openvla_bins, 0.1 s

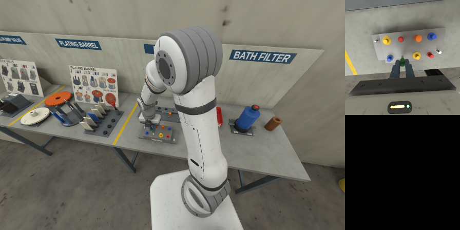R -124 87 713, 0 67 74, 98 13 -12, 13. Camera 694, 0 -67 -74

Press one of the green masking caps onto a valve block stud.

128 130 130 128 128 128 0
